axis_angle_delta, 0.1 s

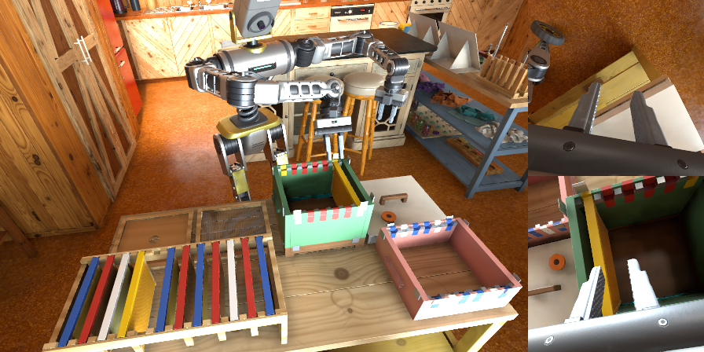R 494 50 276, 52 -20 -83, -36 -93 0, 29. L 350 438 240, -1 1 -100, 92 39 0, 36. Base. Camera 1086 -512 821, -70 36 -62, 48 88 -4

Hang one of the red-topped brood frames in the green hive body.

right position: 1.5 -4.9 0.4; rotation: -0.91 0.20 -0.36 0.2
left position: 0.0 0.0 0.1
base: 0.0 0.0 0.0
